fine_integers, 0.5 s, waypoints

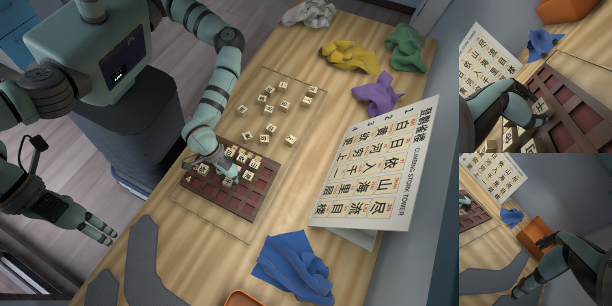R 419 -425 1084, 0 0 -100, 100 -1 0, 81, tips 13 -10 103, 18 89 104, 3 90 105. L 545 -122 803, 0 0 -100, -100 -1 0, 14, tips 13 -21 104, 13 -58 105, 5 -38 53. Base. Camera 710 -408 1580, -24 42 -87, 88 48 -1
41852,-42466,108363,22292,22109,5,8060,1270,-1046,10327,1780,8912,10423,341,8973,10524,54537,-12201,80343,22332,-22080,49,1434,1252,-2074,10412,1318,-5769,10504,549,-3766,5298,0,0,0

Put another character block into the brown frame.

41863,-42443,108365,22182,22187,-59,8060,1258,-1031,10331,1784,8896,10429,337,8960,10529,54595,-12154,80492,22290,-22221,-7,1794,1260,-1760,10416,1368,-6080,10513,549,-3769,5290,17,-19,8
